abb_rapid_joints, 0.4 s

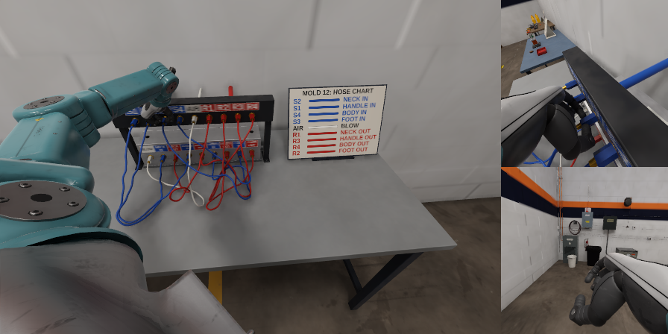R joints -36 42 38 134 20 -48 85, 395 -476 1065, 68 21 -71, 52 -81 26, 16, tips 17 25 106, 17 69 108, 6 43 74. L joints 57 78 -52 65 51 -84 132, 402 746 1049, 43 15 -89, 69 -68 22, 5, tips 16 -33 107, 18 -62 110, 6 -46 62. Torso joints 387. Base. Head 42 42. Camera 105 56 1450, 55 50 -67, 67 -74 0
T_ROB_R: MoveAbsJ [-36.0,42.4,37.9,134.0,19.7,-48.0,85.4], vmax, fine, tool0;
T_ROB_R: g_MoveTo 16.3;
T_ROB_R: Set_thumb [17.2,25.0,106.2];
T_ROB_R: Set_index [17.0,69.2,107.8];
T_ROB_R: Set_middle [6.3,43.4,74.2];
T_ROB_L: MoveAbsJ [57.5,78.4,-52.5,64.6,51.0,-84.4,132.0], vmax, fine, tool0;
T_ROB_L: g_MoveTo 5.4;
T_ROB_L: Set_thumb [15.6,-33.3,106.7];
T_ROB_L: Set_index [17.7,-61.7,110.1];
T_ROB_L: Set_middle [6.3,-45.7,62.1];
Set_torso [387.2];
Set_base [0.0,0.0,0.0];
Set_head [42.1,42.1];

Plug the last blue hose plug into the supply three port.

T_ROB_R: MoveAbsJ [-36.1,42.4,38.0,134.0,19.7,-48.0,85.4], vmax, fine, tool0;
T_ROB_R: g_MoveTo 16.2;
T_ROB_R: Set_thumb [17.1,24.2,106.4];
T_ROB_R: Set_index [17.1,69.8,108.0];
T_ROB_R: Set_middle [6.3,43.4,74.3];
T_ROB_L: MoveAbsJ [54.5,83.8,-52.6,74.2,54.4,-85.9,137.1], vmax, fine, tool0;
T_ROB_L: g_MoveTo 18.3;
T_ROB_L: Set_thumb [16.0,-24.1,107.6];
T_ROB_L: Set_index [16.7,-71.5,108.0];
T_ROB_L: Set_middle [6.3,-43.5,68.8];
Set_base [-0.2,-0.1,0.0];
Set_head [42.0,42.1];
